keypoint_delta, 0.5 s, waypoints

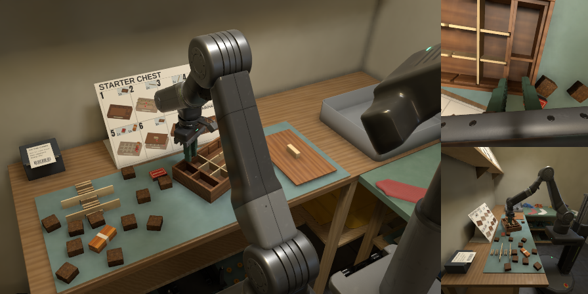R -78 790 1000, 0 100 0, -48 0 -88, 22. Base. Camera 1741, 1 60 80, 100 -2 0

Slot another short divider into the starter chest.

R312506434476501504522501494 B500500500
